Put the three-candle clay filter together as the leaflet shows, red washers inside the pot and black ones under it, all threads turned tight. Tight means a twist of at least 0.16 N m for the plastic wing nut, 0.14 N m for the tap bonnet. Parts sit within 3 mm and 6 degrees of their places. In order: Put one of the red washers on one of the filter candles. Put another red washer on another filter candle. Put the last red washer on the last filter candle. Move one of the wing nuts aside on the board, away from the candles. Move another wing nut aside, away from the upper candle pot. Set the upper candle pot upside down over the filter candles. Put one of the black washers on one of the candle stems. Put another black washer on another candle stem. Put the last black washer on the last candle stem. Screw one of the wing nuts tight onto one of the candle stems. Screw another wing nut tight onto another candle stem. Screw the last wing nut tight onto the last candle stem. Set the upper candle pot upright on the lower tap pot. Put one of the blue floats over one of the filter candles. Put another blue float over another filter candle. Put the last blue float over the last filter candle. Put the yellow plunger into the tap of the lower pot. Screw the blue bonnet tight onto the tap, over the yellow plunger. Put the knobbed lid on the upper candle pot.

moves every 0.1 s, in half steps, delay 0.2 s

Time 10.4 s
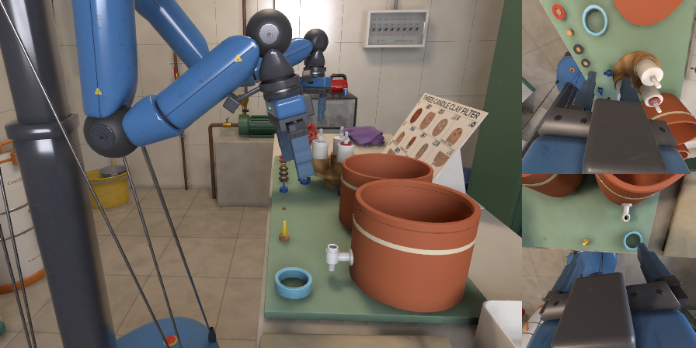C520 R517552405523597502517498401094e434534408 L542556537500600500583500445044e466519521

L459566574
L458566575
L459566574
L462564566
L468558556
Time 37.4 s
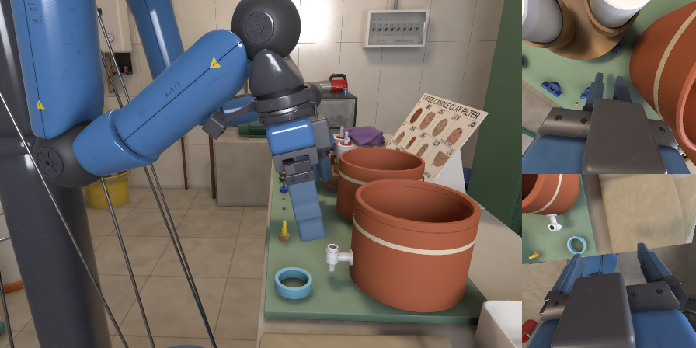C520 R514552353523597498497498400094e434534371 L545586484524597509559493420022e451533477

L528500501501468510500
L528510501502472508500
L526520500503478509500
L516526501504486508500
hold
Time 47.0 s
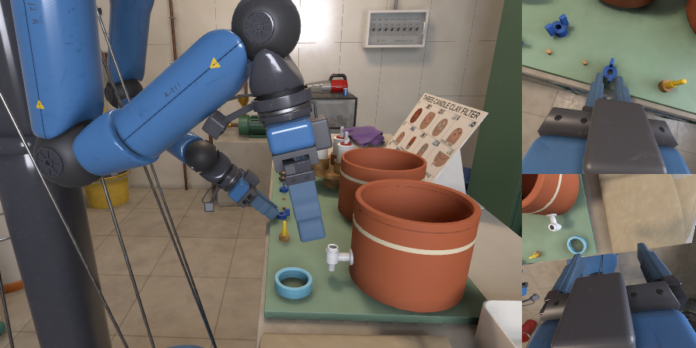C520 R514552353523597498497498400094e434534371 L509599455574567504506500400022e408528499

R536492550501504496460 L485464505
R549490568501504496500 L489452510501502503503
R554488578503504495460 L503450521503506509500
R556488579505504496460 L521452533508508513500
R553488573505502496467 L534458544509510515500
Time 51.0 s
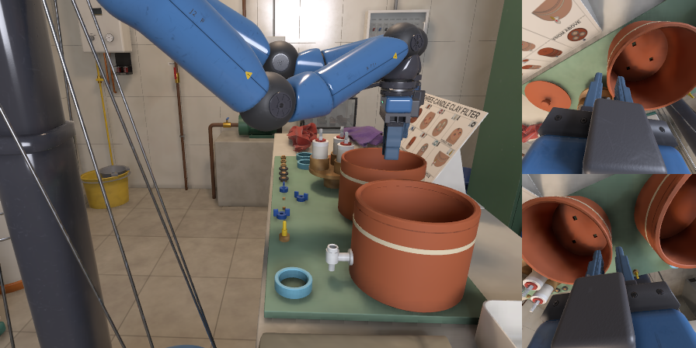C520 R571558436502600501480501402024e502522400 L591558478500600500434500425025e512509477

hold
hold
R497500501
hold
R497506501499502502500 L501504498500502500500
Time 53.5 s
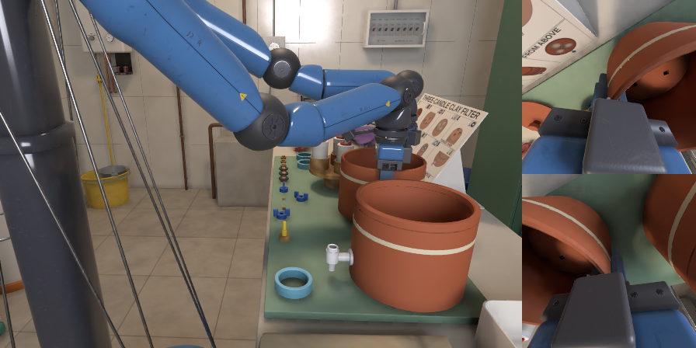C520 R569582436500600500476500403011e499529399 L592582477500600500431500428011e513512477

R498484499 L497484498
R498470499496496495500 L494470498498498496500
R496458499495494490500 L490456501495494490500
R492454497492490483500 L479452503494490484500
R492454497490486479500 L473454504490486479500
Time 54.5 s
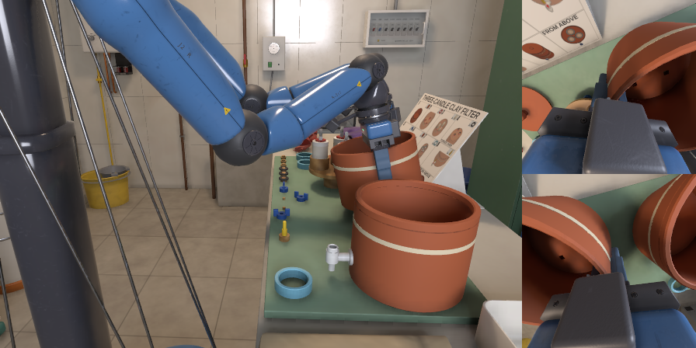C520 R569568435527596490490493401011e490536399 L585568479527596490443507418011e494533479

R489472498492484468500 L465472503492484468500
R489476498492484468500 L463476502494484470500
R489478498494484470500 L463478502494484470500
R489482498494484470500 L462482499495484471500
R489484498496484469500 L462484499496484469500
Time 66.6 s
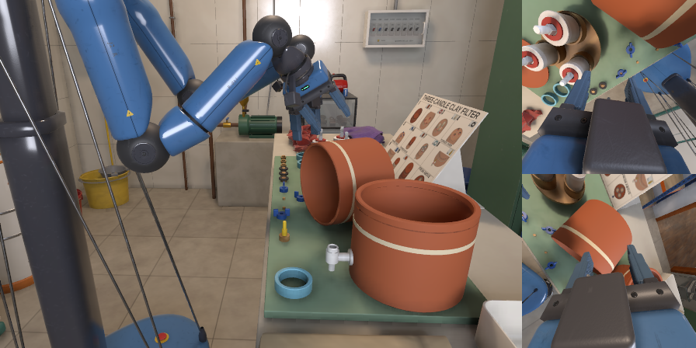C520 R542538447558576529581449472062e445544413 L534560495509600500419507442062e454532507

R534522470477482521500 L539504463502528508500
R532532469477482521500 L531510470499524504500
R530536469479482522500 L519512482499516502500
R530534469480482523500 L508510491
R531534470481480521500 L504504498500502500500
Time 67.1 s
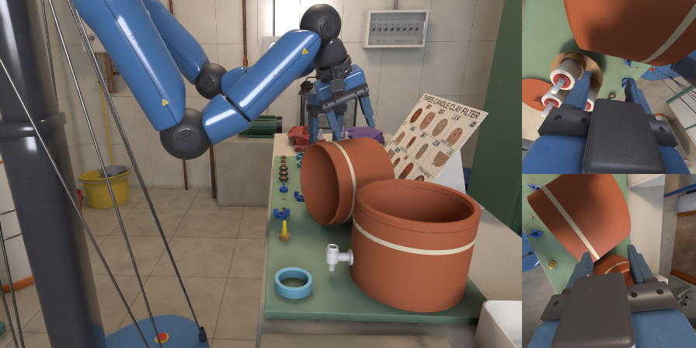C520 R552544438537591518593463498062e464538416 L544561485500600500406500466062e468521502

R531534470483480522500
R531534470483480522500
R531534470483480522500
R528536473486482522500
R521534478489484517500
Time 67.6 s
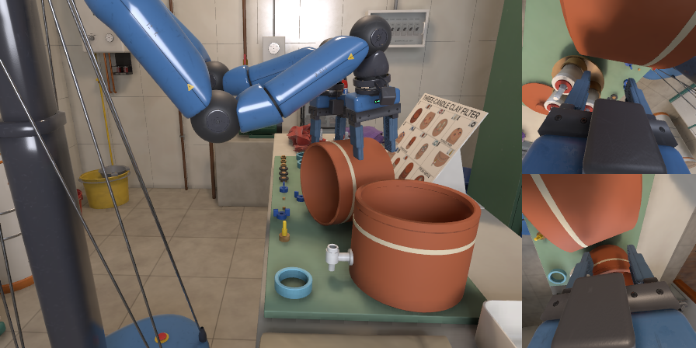C520 R561554430513599507597486521062e479530416 L545562485500600500405500468062e469520501

R514528485493490510500
R507520493497494505500
R502510497
R498502499499500502500 L498500499
hold
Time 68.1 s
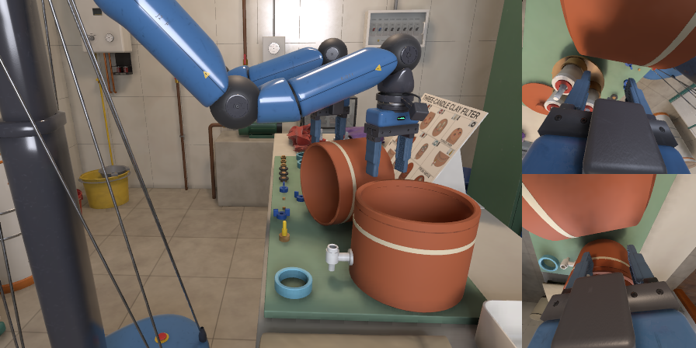C520 R565562425500600500595500533062e488523416 L545562485500600500405500468062e469520501

hold
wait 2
R497508501 L496508502
R496520502501500498500 L495520504498500499500
R496540502 L496538502
R497554501 L497554501
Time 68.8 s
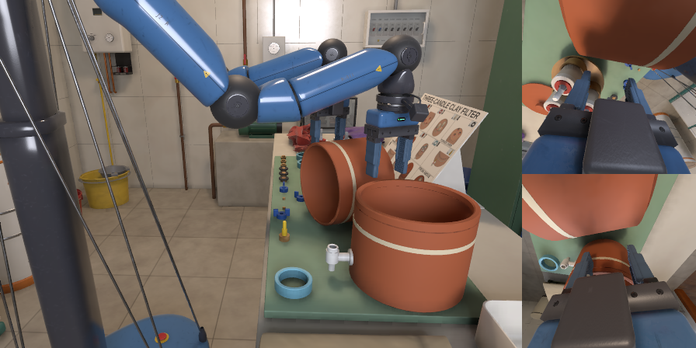C520 R565563425500600500595500532062e488523416 L545563485500600500405500468062e468520501

R498558499 L497560501
R500554500 L499554502
R500538500 L500538500
R499522502 L499522497
R497508508 L501508491501502498500
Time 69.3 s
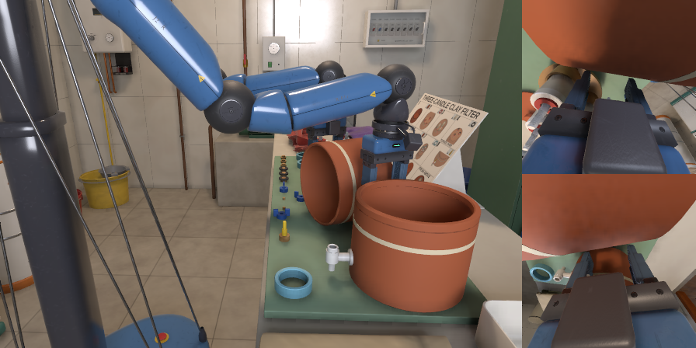C520 R565577426500600500595500532062e486526416 L544577485500600500405500468062e466522502

R493502514 L504500486
R491498521500498500500 L507498478500502500500
R492498523 L508498477
R493500522500498500500 L505500477500502500500
R491500528 L508498469
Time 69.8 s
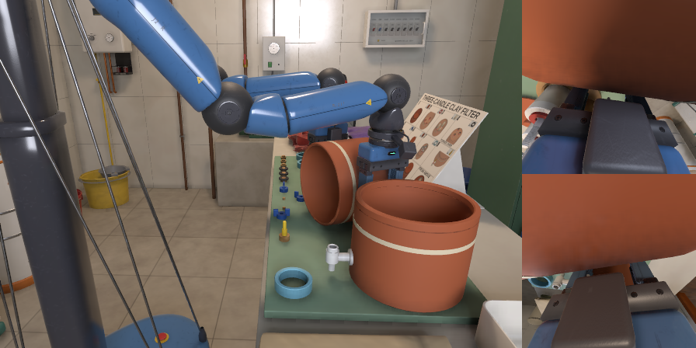C520 R563580428500600500594500533062e484526417 L545580482500600500405500469061e467521500

R493494529 L509492468497506498500
R492488531504494501500 L510484466
R492470533504494498500 L510466471494506494500
R493450541507494493500 L511444476496506488500
R492432552513494484500 L512422489500506481500
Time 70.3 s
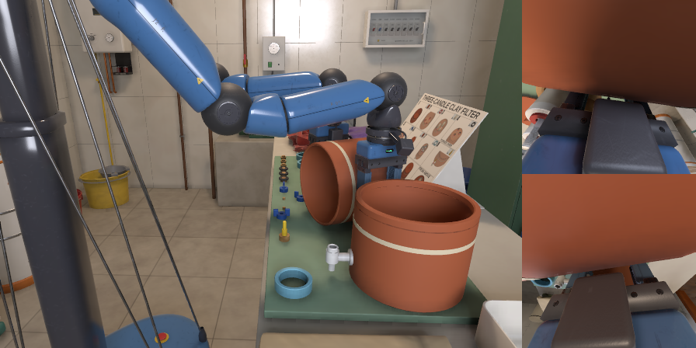C520 R563579429501600498595500532062e484527417 L545580483499600502405500468061e468521500

R490424563514494478500 L510412499503506473500
R493416572514494471500 L511408509503506466500
R496416576516494468500 L513410513505506463500
R497418577517494466500 L513412513508506462500
R496422576517494466500 L513414513508506462500
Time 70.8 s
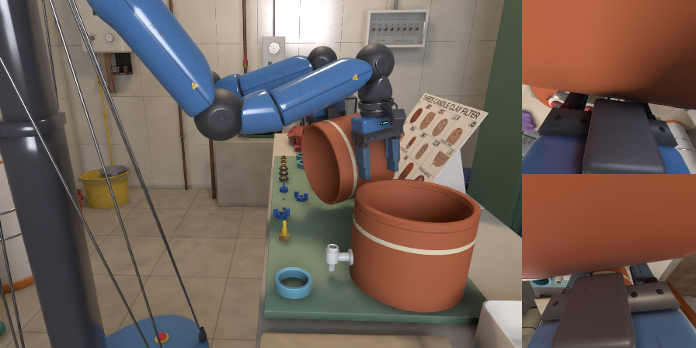C520 R565564435518598503593482532062e479530419 L547564489516598508407518468061e462526502

R495424578516494465500 L511416512508508462500
R495424578516494465500 L510418514508508462500
R493424579516492465500 L510420514508508462500
R492422578517492463500 L508420513508508462500
R492424578517492463500 L508420513508508462500
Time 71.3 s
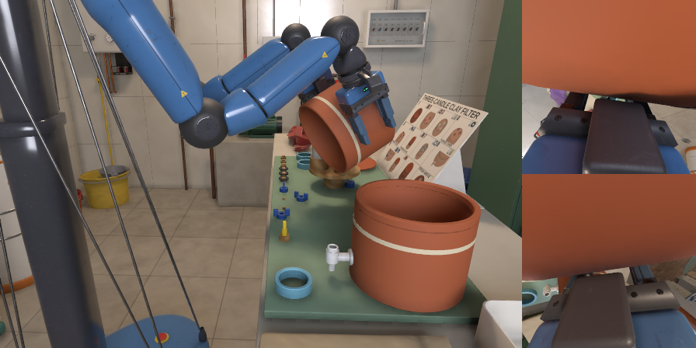C520 R567545447548587513582450528062e471534421 L549545501546587519418550472061e452532505

R492426578516492465500 L508424513508508462500
R492432578515492462500 L508430513508508462500
R489440579515492462500 L507440512511508462500
R487456578515492462500 L506458513511506462500
R488474576514492464500 L506476513510508463500
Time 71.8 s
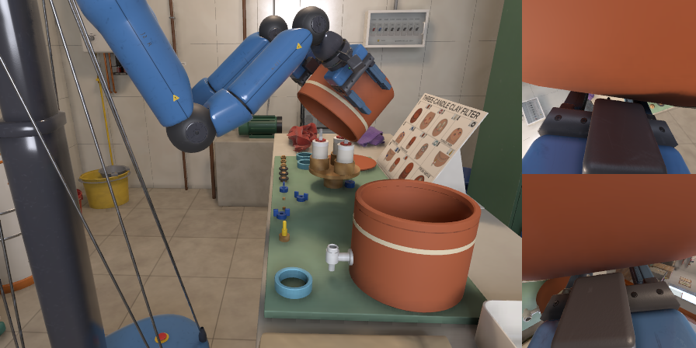C520 R568528460573565521561424521062e465537423 L550528514571565527439576479061e444537508

R488490576514492464500 L504490512510508463500
R487500575515492462500 L504498512511508462500
R486512572514492464500 L504512512511508462500
R486522569513492466500 L504524512510508463500
R485536567512494467500 L503536507509506468500
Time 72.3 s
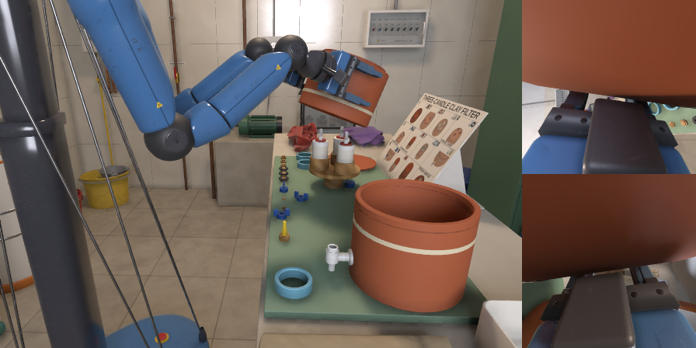C520 R569525472590534527533406511062e453541422 L551525526588534533467594489061e428542513

R486544562511494472500 L502542504510506471500
R484540557509492475500 L504538498508508474500
R483530551508492481500 L504532491506508480500
R483522548505492484500 L503522485505506484500
R484514547506492487500 L505514482504506486500
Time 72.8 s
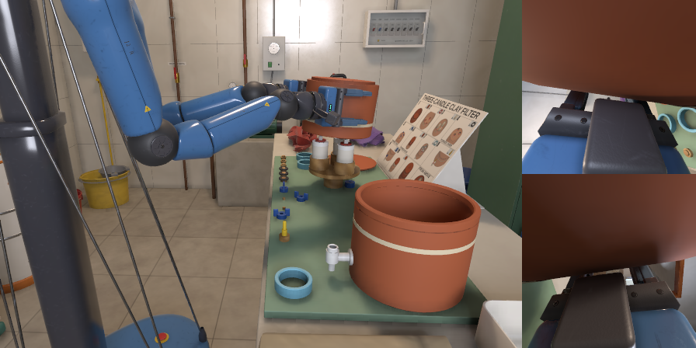C520 R569538482596507529506400502061e447543420 L551538536593507535494600498061e416544515

R484504542504492491500 L506504476
hold
hold
hold
R485486533 L506486466501508496500
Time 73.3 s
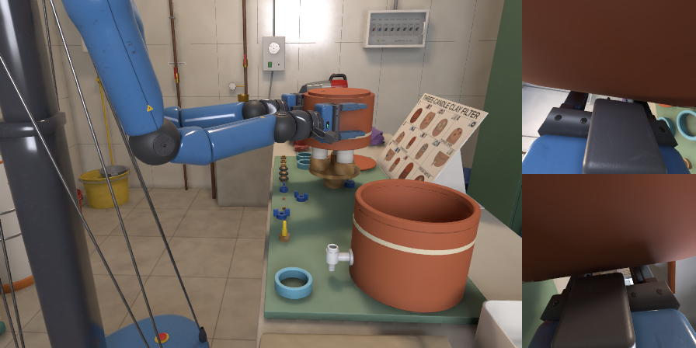C520 R569545485596498529499400499061e447542421 L551545539594499535501600501061e415545515

R483496534 L506498466
R483510534501492496500 L506512466
R483526534 L506528466501508496500
R484538532501492496500 L506540466
R485548533501492496500 L506550466501508496500
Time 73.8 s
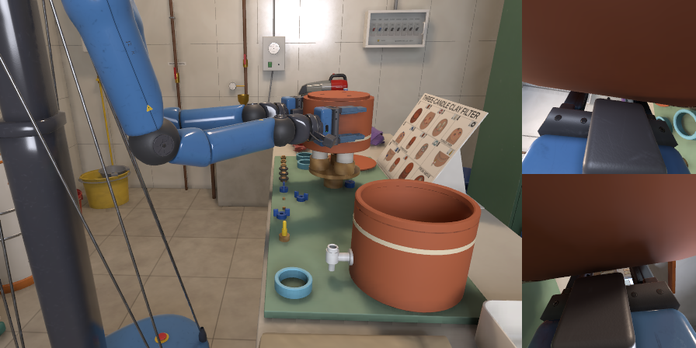C520 R569548485596498529498400499061e447542421 L550548539593498536501600501061e415545515

R487554534 L508554467
R487550534 L509550468
R487542534 L509542468
R487526534 L509526468
R487512534 L510512466
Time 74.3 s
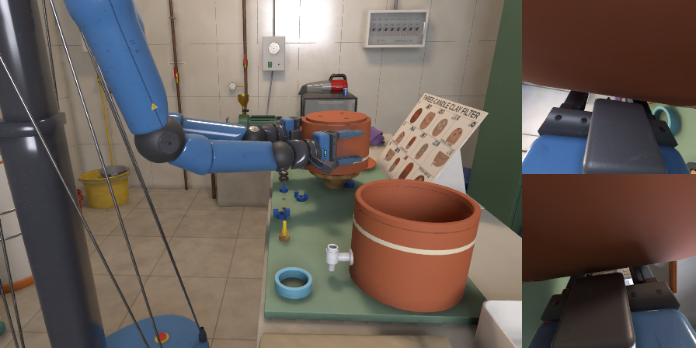C520 R568565485596496529496400499061e450541423 L550565539594497535503600501061e418544515

R485504533 L510504466
R485508533 L508508467
hold
hold
hold
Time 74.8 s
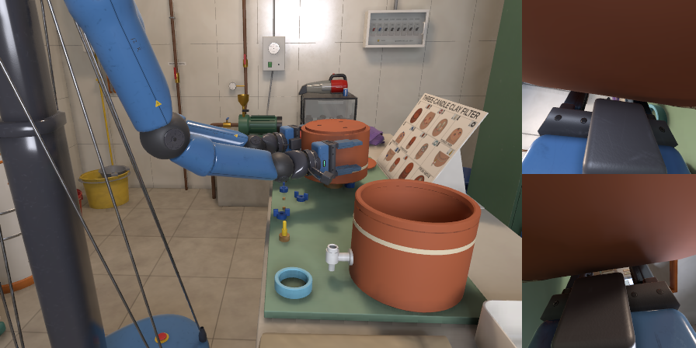C520 R568570485596496529496400499061e453540425 L549570539593496535504600501061e420544515

hold
hold
R487498534 L510500466
R489490536 L510492466
R490484534 L512486467
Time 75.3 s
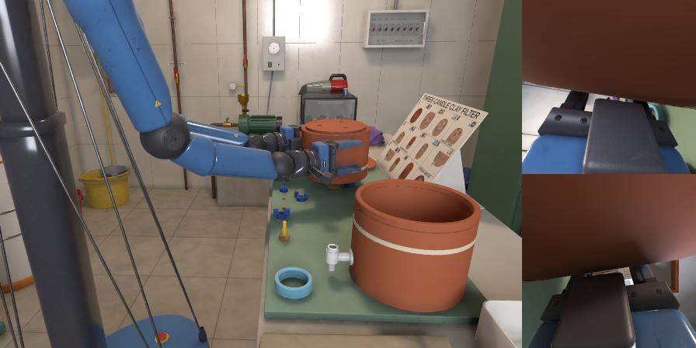C520 R568570485596496529497400499061e453540425 L550570539593496535504600501061e420544515

R490482534 L513484466499508497500
R490488534 L512490467
R487496534 L510496466
R487498534 L509500468
R487498534 L509498468
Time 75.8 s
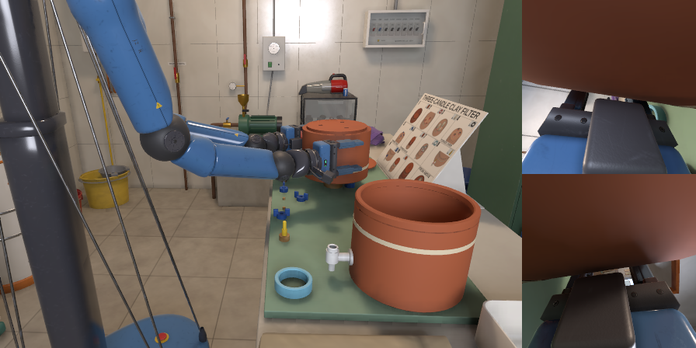C520 R569570485596497530497400499061e452541424 L550570538594497535503600501061e420544515

L511494469
R487488534
hold
hold
hold
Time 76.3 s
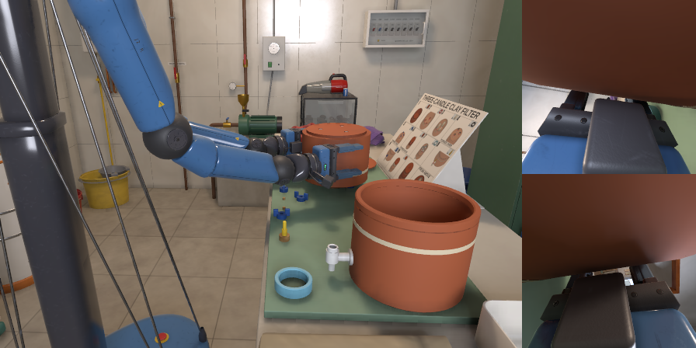C520 R569573485595497530497400499061e453540425 L550573538594497535503600501061e421544515

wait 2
R487492534 L509494468
R487502534 L509502468
R489510536 L509510468
R489512536 L511512469
R487510534 L511510469
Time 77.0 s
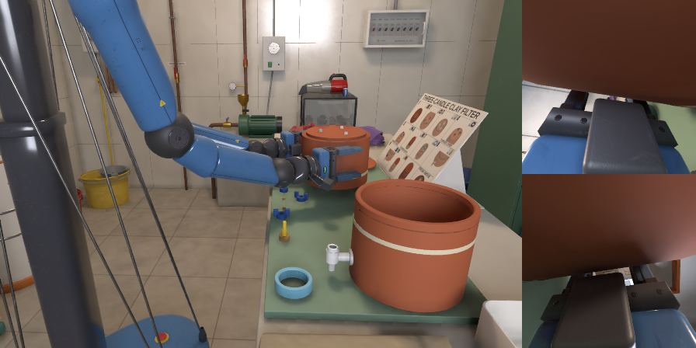C520 R569575485595497530497400499061e454540426 L550575538594497535503600501061e421544515

R497496498500500500500 L497496498500500500500
L494494498
R497494501
hold
hold
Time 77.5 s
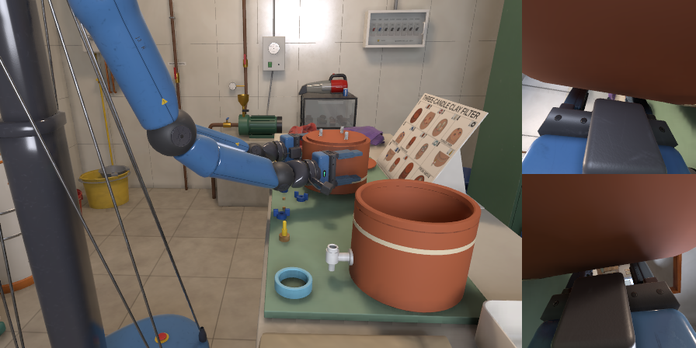C520 R568577484596498529498400499062e455539427 L550577538594497535502600501062e423543515

R500500500
R494494491 L491494503
R488486482 L480486506
R476478467499500502500 L463474509501500503500
R466472456498500506500 L450464515501500506482
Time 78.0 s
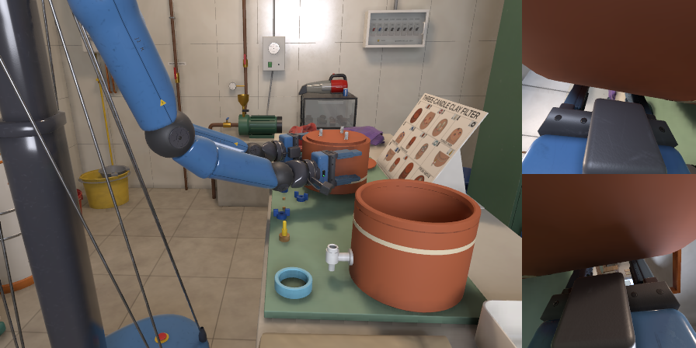C520 R567576483595497530497400499062e454540426 L548576539594497535503600501062e422544515

R466474454496502509500 L451462516501500510500
R472478458495502511500 L462464514500500512500
R480486468495500511500 L473470511500500512500
R486492474496500509500 L482476510502500511500
R489494476496502509500 L485480509502500511500
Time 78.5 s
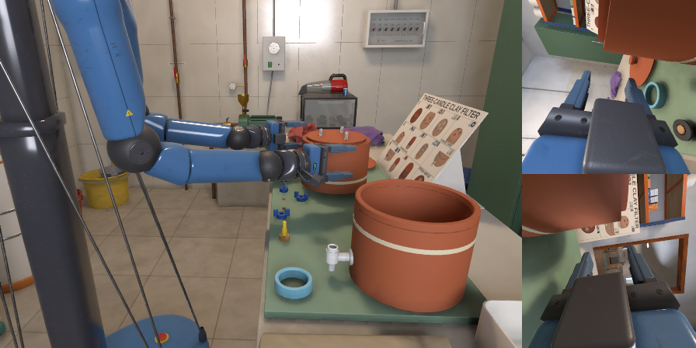C520 R559570472596506529506400502062e440544415 L537567542594505534494600501055e406545514

R488494478496502509500 L486482507501500513500
R487492477497500512500 L484478506501500513500
R486490474497500512500 L480476508501500513500
R484492470494502513500 L478476512500500514500
R481492466492502516500 L478472512501502517500
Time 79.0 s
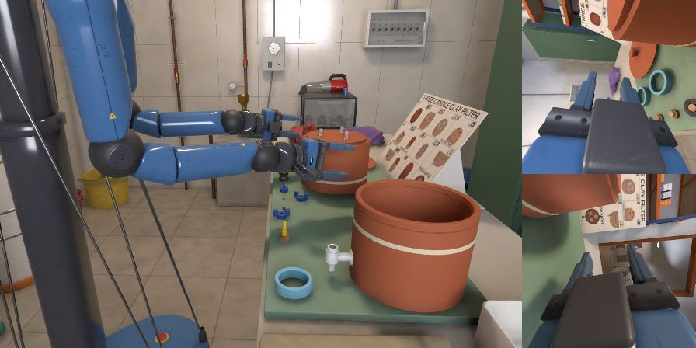C520 R556568466594517528516401505062e433545411 L532561545593515535483599502044e400544513

R476490456493502522500 L471464515502502523500
R470486444491500528500 L459452519500504529500
R461484436488500533500 L454442520500506533500
R457480431487502534500 L448438521500506536500
R456480428487502534500 L448438521502506537500
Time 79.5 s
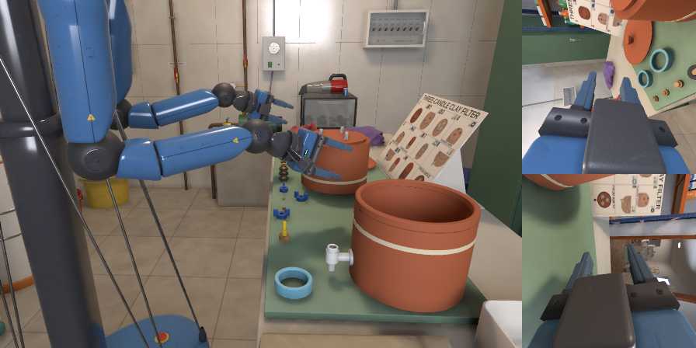C520 R549565453589538525536408513062e425545406 L523551549588535532462593503044e395544512

R457482427487502534500 L447442518502508537500
R457482427486502536500 L451458506499508538500
R457480427486502536500 L457480489499508538500
R458480425486504536500 L472510474499508538500
R457480424486504536500 L490542460498510537500
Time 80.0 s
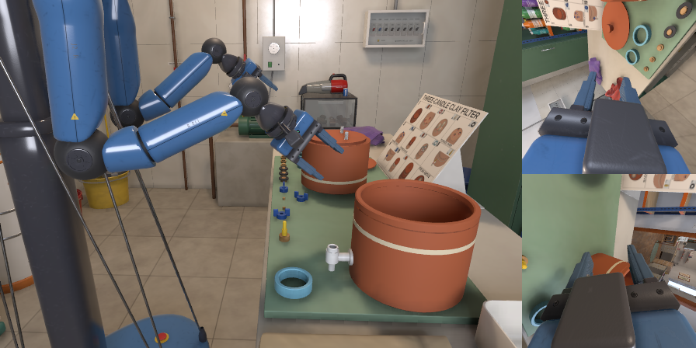C520 R537560433572568518564427523062e420544406 L509537552573563526433574507044e403545513

R455480423486504536500 L508564455496510536500
R457478424486504536500 L517576456496510536500
R461480432486504532500 L522580459496512536500
R469484446490504527500 L523580458495512537500
R478490461492504519500 L521578457493514536500
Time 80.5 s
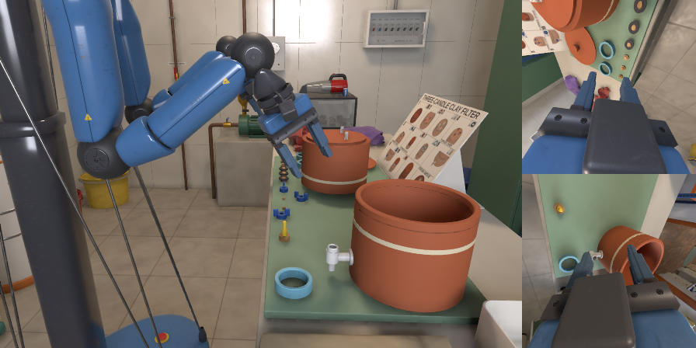C520 R524553413546588507584454529062e429545409 L509552541549585518413548514044e413545516

R490494479495502511500 L521576457492514533500
R497498491497502505500 L519576457492514533500
L519576457491514532500
L520572458489514531500
L517568463491512528500
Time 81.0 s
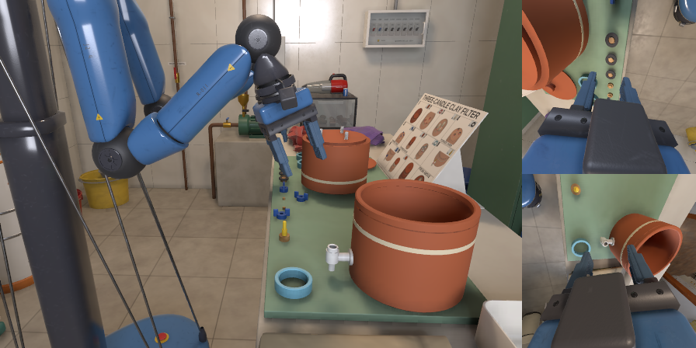C520 R520552406535593501589466530062e435545409 L515574529520598507405518524044e427543517

L513558473494508520500
L508542484495506511500
R500498500507520500500 L503522492
R499498502521554502500 L499506497
R497500501529578500500 L498500499500500500500
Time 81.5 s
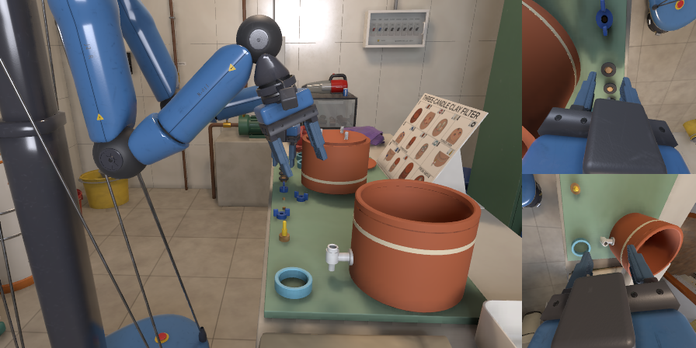C520 R520552406535594501590466527062e435545409 L519590521500600500405500532044e439539516

R498500499531584501500
R500500500532584502500
R502500501532584502500
R500500500531584501500
R498498499531584501500
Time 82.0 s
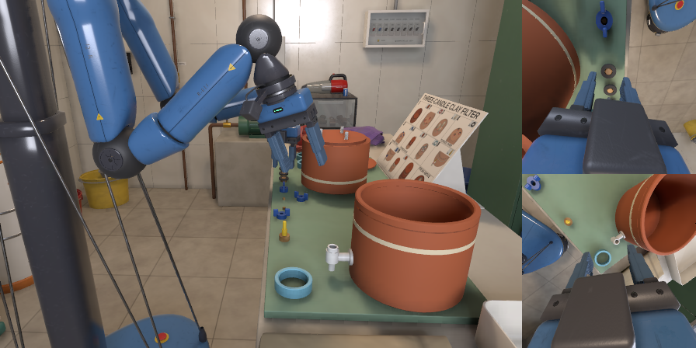C520 R520552406535594501582470450062e436545409 L519590521500600500405500532044e439539516

R498498499532586499500
R500500500532586499500
R500500500525564502500
R500500500512530500500 L500500500
hold
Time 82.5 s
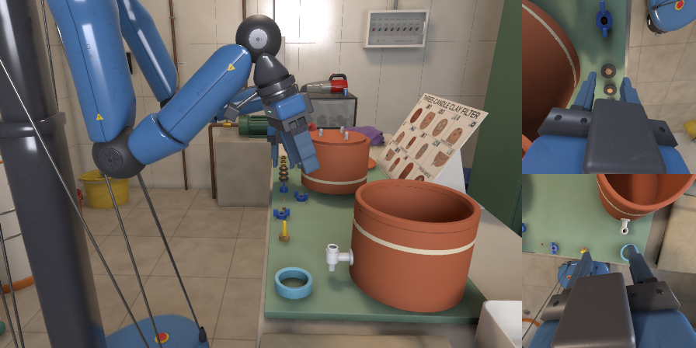C520 R520552406535594500519493402062e435545409 L519590521500600500405500532044e439539516

R500500500500500500500
hold
L500506500
L500518500
L500530500
L500538500
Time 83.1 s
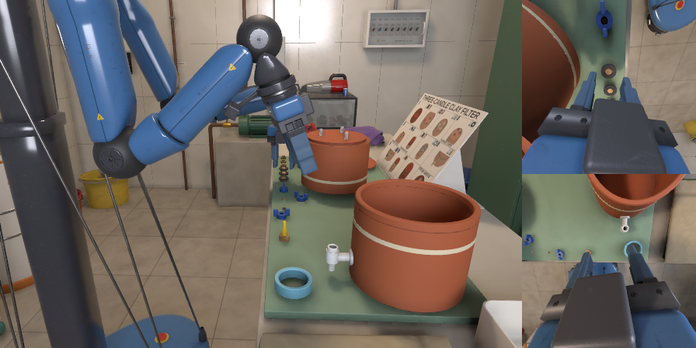C520 R520552406535594501512496401062e436545409 L519591521500600500405500532044e439539516

L499536502
L499526502
L500514500
hold
hold
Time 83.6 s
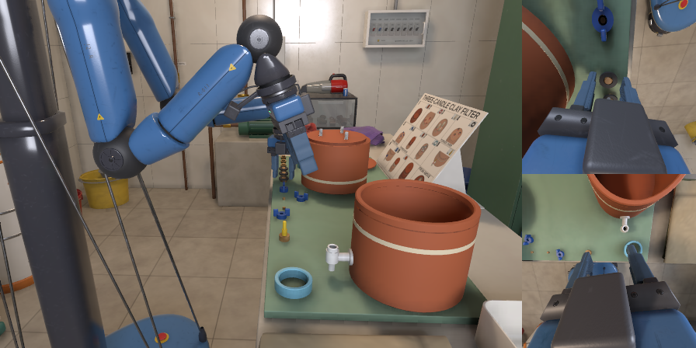C520 R520552406535594501512496401062e436545409 L519599521500600500405500532044e439539516

L500498500500500500484
hold
hold
hold
L500498500
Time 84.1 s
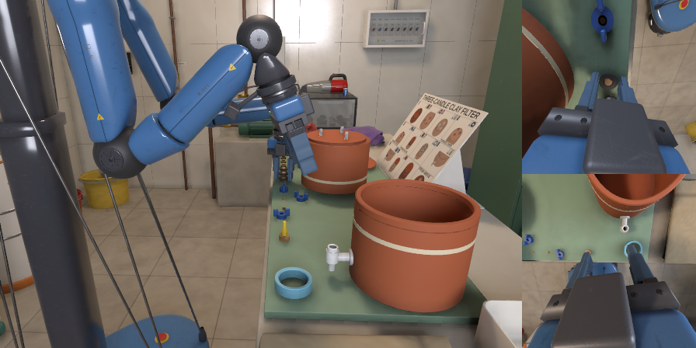C520 R520552406535594501512496401062e436545409 L519600521500600500405500532031e439539516

L500488500
L500476500500500500497
L500460500
L500444500
L500434500
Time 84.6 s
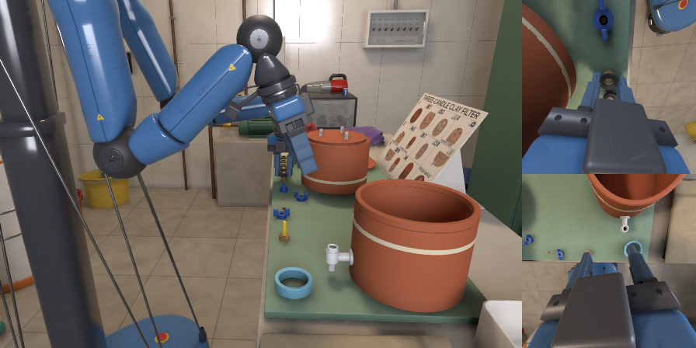C520 R520552406535594501512496401062e436545409 L519596521500600500405500532031e439539516

L500430500
L498430499
L500430500498500499500
L503430499499500490500
L506428502502500479500
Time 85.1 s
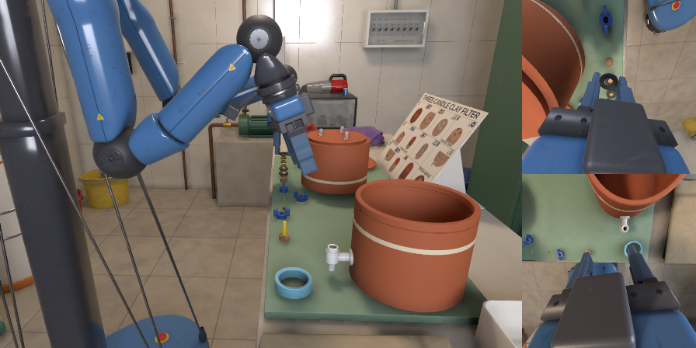C520 R520552406535594501512496401062e436545409 L519577521501600500405501532031e441539516

L506428502502500475500
L507430500501500472500
L512438496501500477500
L523446491499500483500
L537464484
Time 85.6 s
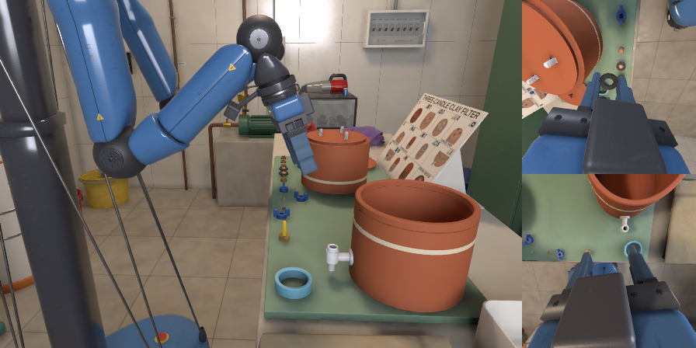C520 R520552406535594501512496401062e436545409 L520558521522598501407520532031e438539516

L549480477
L556492472498500506500
L560498470498500511500
L561500468498500513500
L559500469499500516500
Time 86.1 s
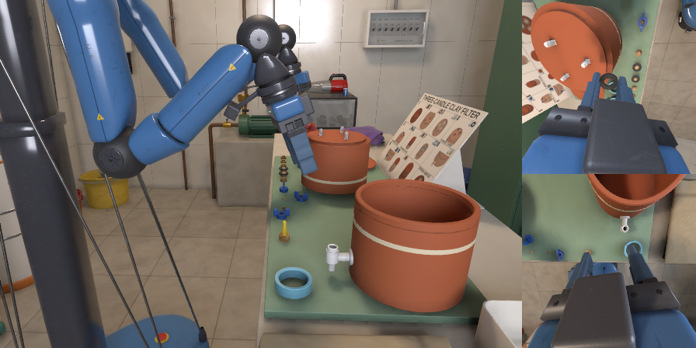C520 R520552406535594501512496401062e436545409 L533551515523597500408522532031e448535515

L557500468500500519500
L559498469500500522500
L559498469500500519500
L557500471500500514500
L552504475500500507500
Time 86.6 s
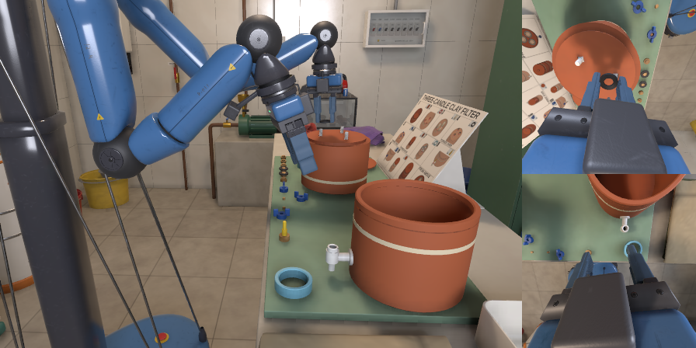C520 R520552406535594500512496401062e436545409 L550551507505600500405505532031e469521511

L546508477
L529512485
L514510493
L506506499
L503502499
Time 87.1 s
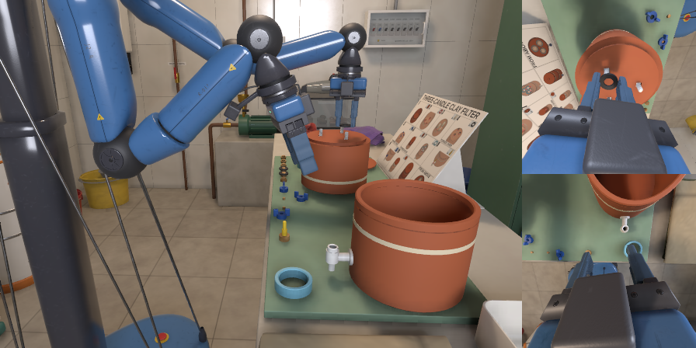C520 R520552406535594501512496401062e436545409 L561553501500600500405500532031e482506508

hold
hold
L500506500
L500514500
L500524500502500501500
L500532500502502501513
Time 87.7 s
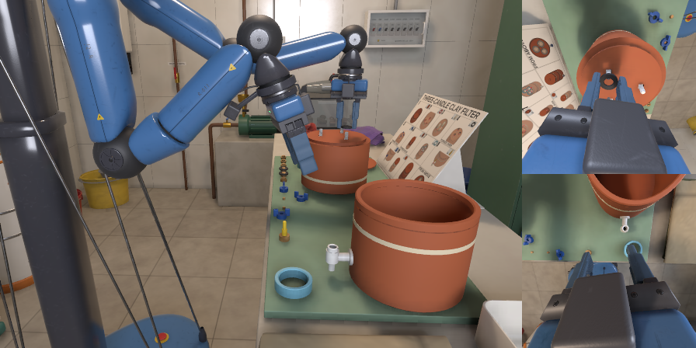C520 R520552406535594501512496401062e436545409 L562555500500600500405500532031e483505508

L500528500
L500520500
L498510499
hold
hold
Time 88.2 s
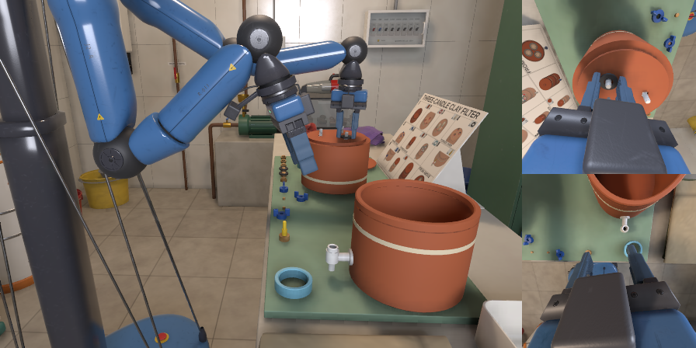C520 R520552406535594501512496401062e436545409 L562562501499600500405499532036e483505508

hold
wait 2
L499490502
L498478503
L489468510
L475460520
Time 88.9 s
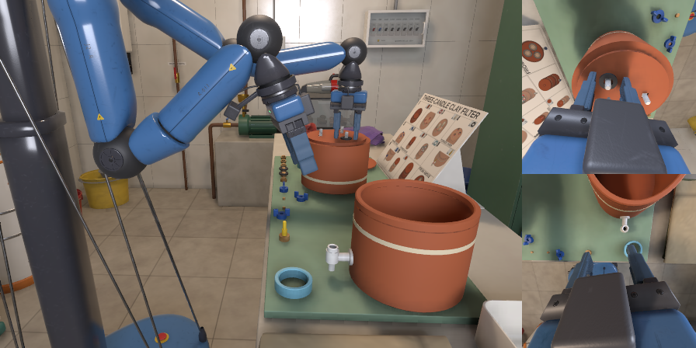C520 R520552406535594501512496401062e436545409 L562561500500600500405499532044e482506508

L456460534
L443466544499498497500
L442476548500500486500
L445484548500500474500
L440490552501500472500
